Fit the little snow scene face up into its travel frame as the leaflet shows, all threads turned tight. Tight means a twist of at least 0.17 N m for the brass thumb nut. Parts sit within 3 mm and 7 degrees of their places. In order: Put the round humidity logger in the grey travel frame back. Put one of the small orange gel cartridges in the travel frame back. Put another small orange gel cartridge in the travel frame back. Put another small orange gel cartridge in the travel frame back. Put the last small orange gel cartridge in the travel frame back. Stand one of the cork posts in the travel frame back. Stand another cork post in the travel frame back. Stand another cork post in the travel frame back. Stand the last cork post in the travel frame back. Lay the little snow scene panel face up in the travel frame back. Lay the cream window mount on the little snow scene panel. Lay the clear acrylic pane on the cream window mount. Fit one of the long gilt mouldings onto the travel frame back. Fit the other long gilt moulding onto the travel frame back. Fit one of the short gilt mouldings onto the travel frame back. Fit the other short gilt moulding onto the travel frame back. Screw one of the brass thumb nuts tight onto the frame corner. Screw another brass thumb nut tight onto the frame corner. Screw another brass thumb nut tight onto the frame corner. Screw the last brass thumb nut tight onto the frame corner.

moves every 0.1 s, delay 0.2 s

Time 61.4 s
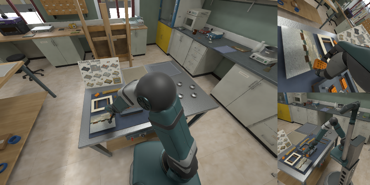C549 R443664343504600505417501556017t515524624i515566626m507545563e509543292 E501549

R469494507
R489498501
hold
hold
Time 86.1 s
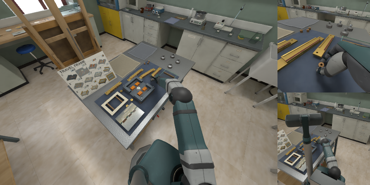C555 R538684426453582533558500582006t515531625i515561626m507543574e551592312 E541555

Rt500506498i501494497m500500498
Rt500508497i501493497m500500497
Rt500509498i501492498m500500497
Rm500500497
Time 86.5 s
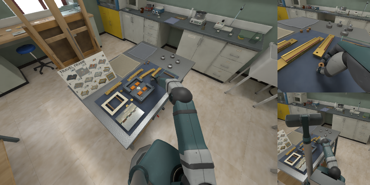C555 R538684426453582533558500582005t515532624i516560625m507544572e551592312 E541555

Rt501508498m500500497
Rm500500497
hold
R500497499m500500497
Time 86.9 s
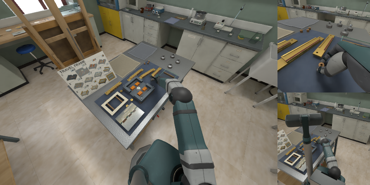C555 R538684426453582533558500582005t515532624i516560626m507544569e551592312 E541555

R496478498
R490460495500499500500m500500497
R475464488500496500500
R461480482500494500500m500500497
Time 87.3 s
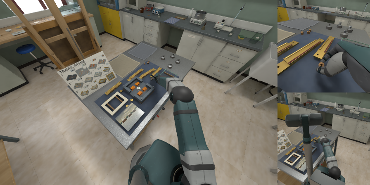C555 R535673425453582532557500582005t515532624i516560626m507544565e550585310 E541555

R452492479500493500500
R450497478500492500500
R448498477500492500500
R449499477500492500500
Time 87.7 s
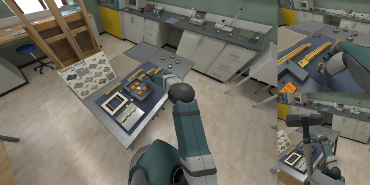C555 R518670417450582528549500587005t515532624i516560626m507544563e543576305 E541555

R448499477500492500500
R448500477500492500500
R448499477500492500500
R450501478500492500500
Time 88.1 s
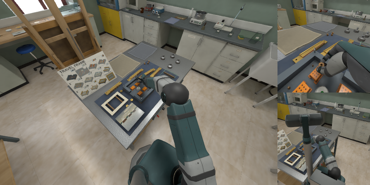C555 R493670406446582521536500593005t515532624i516560626m507544563e534573302 E541555

R461511483500494500500
R474521488499496500500
R487516494
R496506498
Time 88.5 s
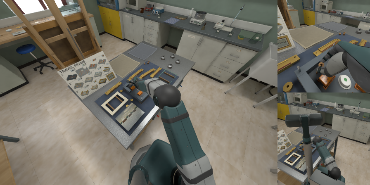C555 R480674400445582516529500596005t515532624i516560626m507544563e527575301 E541555

R499500499501500500500
hold
R500500500500500500500
hold
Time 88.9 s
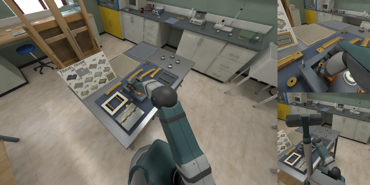C555 R479676399445582516528500596005t515532624i516560626m507544563e526576301 E541555

R501501500501500500500
R500504501501499499500
hold
R500501500
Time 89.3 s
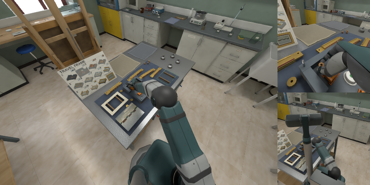C555 R479677399445582516527499596005t515532624i516560626m507544563e526576301 E541555

hold
hold
R500501500
Rt500506499i501494498m500501500
R500501500t500502499i500498499
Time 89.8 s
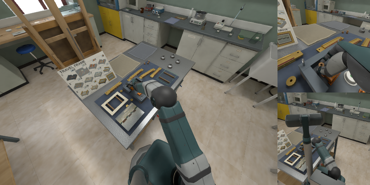C555 R479677399445582516527499596005t515532624i516560626m507544563e526577301 E541555

Rt500499500i500501500m500499500
Rt500497500i499503500m500499500
Rt500495500i499505500
hold
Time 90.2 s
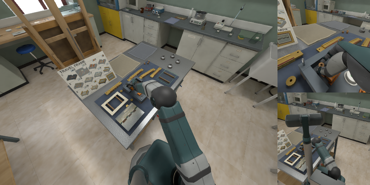C555 R479677399445582516527499596008t515530624i515562626m507544563e526577301 E541555

Rt500499500i500504500m500500502
Ri500504500
hold
hold
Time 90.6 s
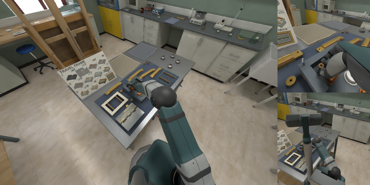C555 R479677399445582516527499596013t515527624i515566625m507544565e526577301 E541555

hold
Ri500502500
R500497500
R500484500
R500469500
R500460500i500501501
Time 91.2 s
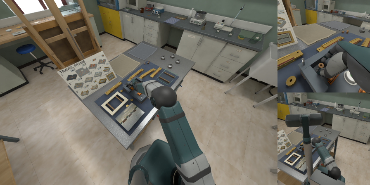C555 R479676399445582516527499596013t515527624i515568625m507544565e526575300 E541555

R500462499i500499500m500500503
R500477499i500498500m499500506
R500492500m499500506
Rm500500502
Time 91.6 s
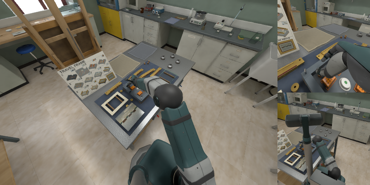C555 R479661399445582517527499596013t515527624i515568626m507544567e528567296 E541555

Ri500499500m500500502
Rm500500502
B503500500
Rm500500502 B507500500
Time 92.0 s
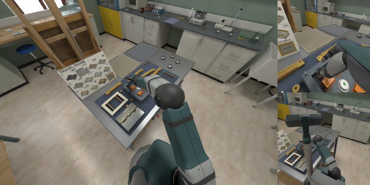C555 R479660399445582516527499596013t515527624i515567626m506543572e528567296 E541555

Rm500500502 B513500500
B518500500
B523500500
B528500499
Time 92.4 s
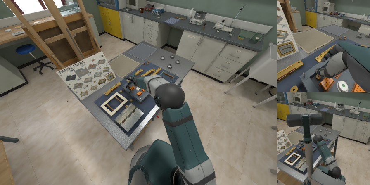C555 R479660399445582516527499596013t515527624i515567626m506543574e528567296 E541555

B534500499
B538500499
B542500500
B547500500
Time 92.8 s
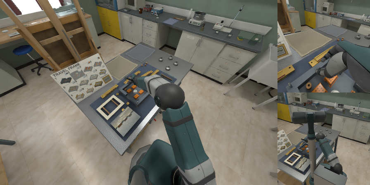C555 R479660399445582516527499596013t515527624i515567626m506543574e528567296 E541555

B551500500
B555500499
B558500499
B561500499
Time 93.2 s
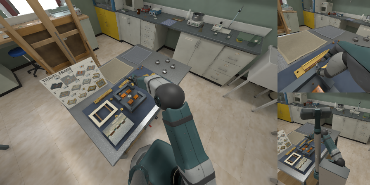C555 R479660399445582516527499596013t515527624i515567626m506543574e528567296 E541555

B564500499
B568500499
B570500499
B572500499
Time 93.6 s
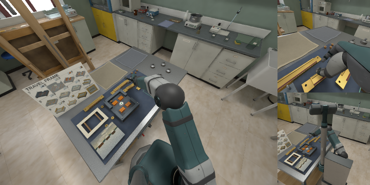C555 R479660399445582516527499596013t515527624i515567626m506543574e531567299 E541555

B573500499
B574500500
B575500500
B576500499
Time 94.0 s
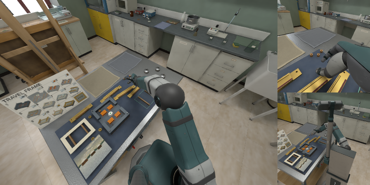C555 R479661399445582516527499596013t515527624i515567626m506543574e530567299 E541555

B575500499
B575500499
B574500499
B573500499
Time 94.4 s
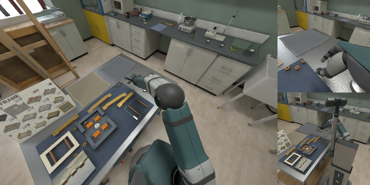C555 R479660399445582516527499596013t515527624i515567626m506543574e531567299 E541555

B572500499
B570500499
B568500499
B565500499
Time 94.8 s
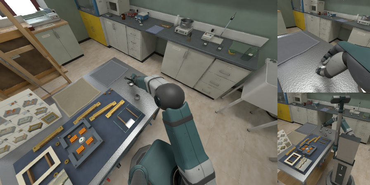C555 R479661399445582516527499596013t515527624i515567626m506543574e528567296 E541555

B563500499
B560500500
B556500500
B552500499
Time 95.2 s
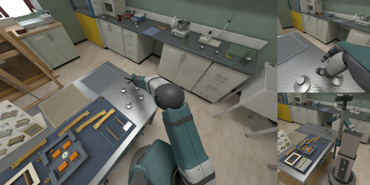C555 R479660399445582516527499596013t515527624i515567626m506543574e530567298 E541555

B548500499
B544500500
B540500500
B535500500
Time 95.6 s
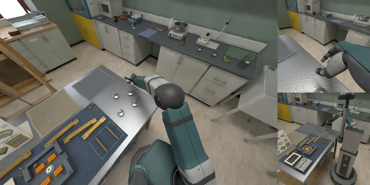C555 R479661399445582516527499596013t515527624i515567626m506543574e529567298 E541555

B529500499
B525500499
B520500500
B515500500
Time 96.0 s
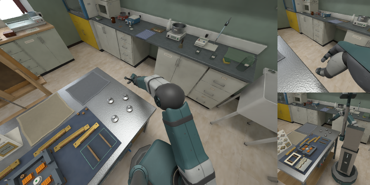C555 R479661399445582516527499596013t515527624i515567626m506543574e528567296 E541555

B509500500
hold
B500500506
B500500516
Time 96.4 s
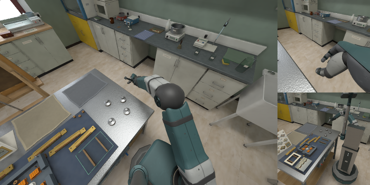C555 R479661399445582516527499596013t515527624i515567626m506543574e528567296 E541555

B500500529
R499500500 B500500541
B500500552
R499499499 B500500561
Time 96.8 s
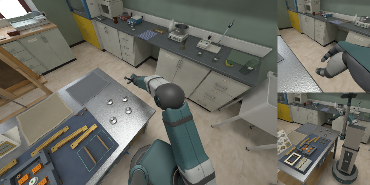C555 R478661399445582516527499596013t515527624i515567626m506543574e528567296 E541555

B500500568
R499500499 B500500573
B500500576
B500500578
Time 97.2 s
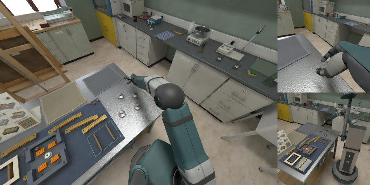C555 R478660399445582516527499596013t515527624i515567626m506543574e528567296 E541555

R500499500501500500500 B500500578
B500500575
B500500570
B500500564
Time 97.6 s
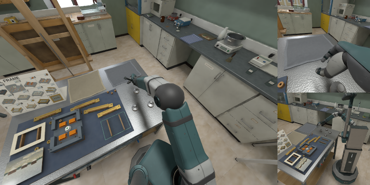C555 R478660399445582517527499596013t515527624i515567626m506543574e526567295 E541555

B500500555
R501500500 B500500546
B500500535
R501500500 B500500523
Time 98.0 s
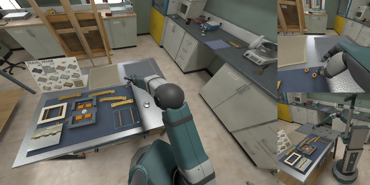C555 R478660399445582517527498596013t515527624i515567626m506543574e528567296 E541555

R501500500 B500500511
R502499500
hold
hold
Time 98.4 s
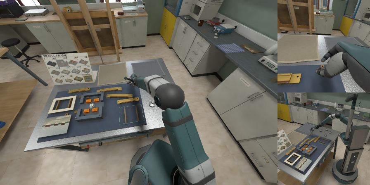C555 R479660399445582517527498596013t515527624i515567626m506543574e528567296 E541555

hold
E506501
E526501
E558502
E591502
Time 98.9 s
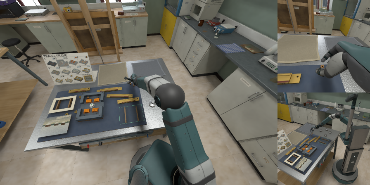C555 R481660399445582518528498596013t515527624i515567626m506543574e529567296 E542555

E615503
E622503
E611502
E584502
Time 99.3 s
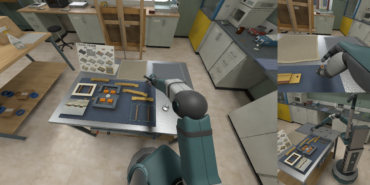C555 R543660396456582536562498579013t515527624i515567626m506543574e549567281 E563556

hold
hold
hold
hold
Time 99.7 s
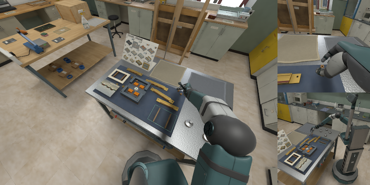C556 R596660371471582550585498552013t515527624i515567626m506543574e562566262 E584556

hold
hold
hold
R503503504495491490500t500496500i500504500
R507507509489481481500
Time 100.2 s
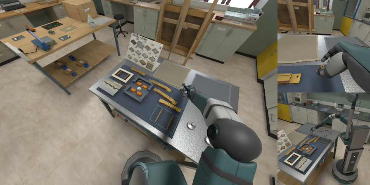C556 R597660371471582550586498552013t515527624i515567626m506543574e562566262 E584556

R508509511486477478500i500503500
R507509511487476478500
R506509510488476478500
R506509510488475478500
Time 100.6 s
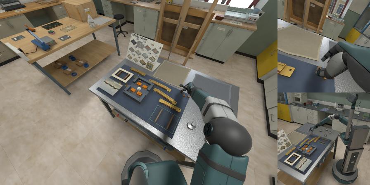C556 R600664374487595527563487577018t515524624i515570626m506543574e564573265 E584556

R506509510488475478500
R506510510488475479500
R506510509488474479500
R506512509489475480500
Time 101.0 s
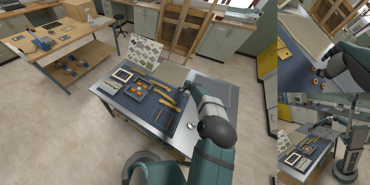C556 R604668378512599508526489596018t515524624i515570626m506543574e565583270 E584556

R504520507492480485500
R503527504495487490500
R502519501497493495500
hold
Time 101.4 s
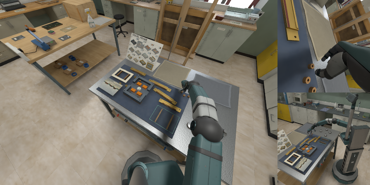C556 R607678380534594502495500600018t515524624i515570626m506543574e565594273 E584556

hold
hold
hold
R500500500
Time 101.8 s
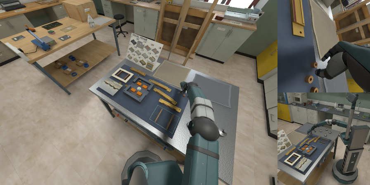C556 R607678380534594502494500600018t515524624i515570626m506543574e565596273 E584556

R499503500
R498509499
R498513499501500500500
R498513499
R499508500
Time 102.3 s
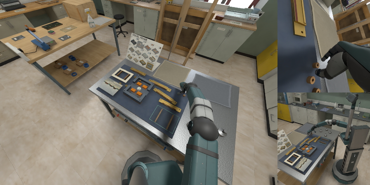C556 R607681380534594502494500600018t515524624i515570626m506543574e565597274 E584556

R500503500
hold
Rt500506500i500494500
hold
Rt500505500i500494500
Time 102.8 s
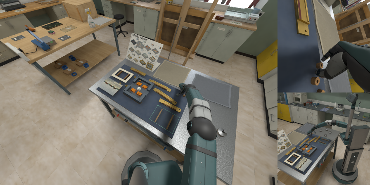C556 R606683380534594503494499600017t515525624i515569626m506543574e565599274 E584556

Rt500505500i500494500
Ri500494500
Rt500504500i501494500
Rt500502499i500497499
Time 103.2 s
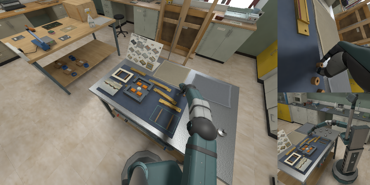C556 R606683380534594503494499600007t515531624i515562626m506543574e565599274 E584556

Rt501506498i501494497m500500498
Rt501508498i501492497m500500497
Rt501508498m500500497
Rt501508498m500500497
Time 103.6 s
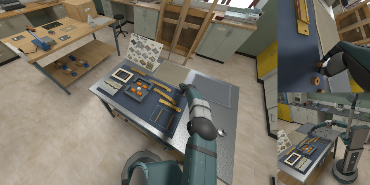C556 R606683380534594503494499600006t515531624i516560625m506543573e565599274 E584556

Rm500500497
Rm500500497
R498498500
R488485502500498500500m500500497
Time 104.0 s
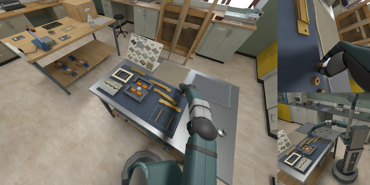C556 R606683380534594503494499600005t515532624i516560625m507544568e565599274 E584556

R476473505500496500500
R463473507500494500500m500500497
R454483508500493500500
R450487510500492500500m500501497
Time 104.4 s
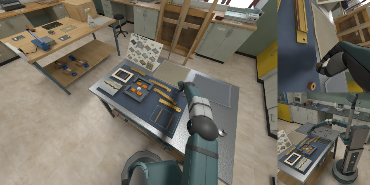C556 R595674383534594505487499599005t515532624i516560625m507544565e561591274 E584556

R450488510499492500500
R450487510499492500500
R449488510500492500500
R449488510500493500500
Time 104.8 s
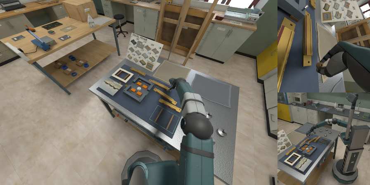C556 R573669387534594508476500597006t515532624i516560625m507545563e552586275 E584556

R448488510500493500500
R449487510500492500500
R449487510500492500500
R449488510500493500500
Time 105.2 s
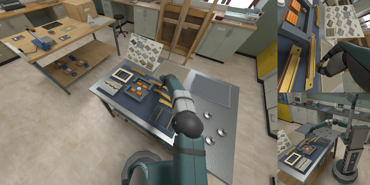C556 R554664391533594512466500594006t515532624i516560625m507545563e543585276 E584556

R449489510500493500500
R450493510500493500500
R453500509501493500500
R466514506501495500500
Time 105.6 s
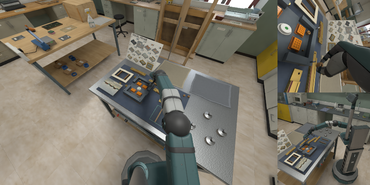C556 R531660396531594515455500589006t515532624i516560625m507545563e534589277 E584556

R481526503
R493532501500499500500
R498531501
R499520500
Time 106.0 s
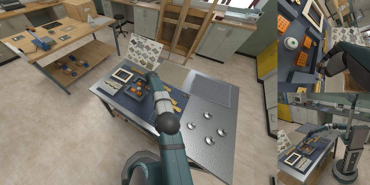C556 R524671398531594517452500588006t515532624i516560625m507545563e530599279 E584556

hold
hold
hold
hold
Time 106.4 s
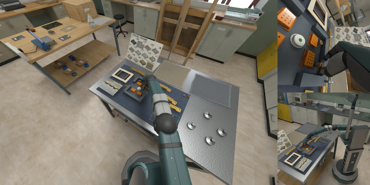C556 R524674398531594517452500588006t515532624i516560625m507545563e530602280 E584556

hold
R500501499
R499503499499500500500
R499504499
R500504499
R500502499
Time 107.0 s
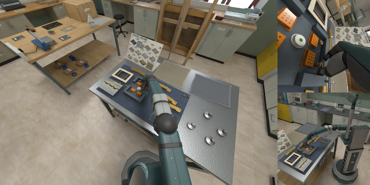C556 R523675398531594516452501588006t515532624i516560625m507545563e530603280 E584556

hold
R500500500
hold
hold
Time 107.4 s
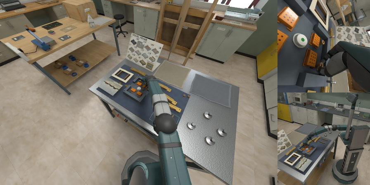C556 R523676397531594516452501588006t515532624i516560625m507545563e530603280 E584556

R500501500
R500503500t501506499i501495499
Rt500502500i500498500
Rt500499500i500501500
